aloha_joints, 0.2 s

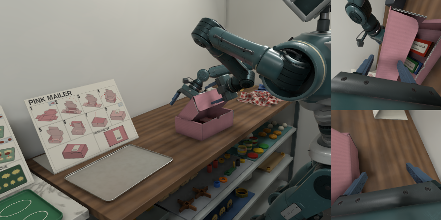R joints 78 14 -95 50 107 -41 -66, 662 -11 854, 33 54 -77, 94 -8 34, 110. L joints 113 4 -128 122 34 -81 43, 469 -1 962, 88 -8 -47, -47 3 -88, 65. Torso joints 375. Base. Camera -240 1124 1340, 63 -71 -32, -76 -65 -4
[1.973, 0.064, -2.230, 2.126, 0.585, -1.409, 0.757, 0.59, 1.365, 0.241, -1.658, 0.872, 1.865, -0.719, -1.146, 1.00, 0.375, 0.000, 0.000, 0.000]

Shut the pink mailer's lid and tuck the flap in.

[1.999, 0.100, -2.204, 2.092, 0.711, -1.280, 0.669, 0.52, 1.366, 0.241, -1.660, 0.875, 1.863, -0.718, -1.142, 1.00, 0.373, 0.000, 0.000, 0.000]
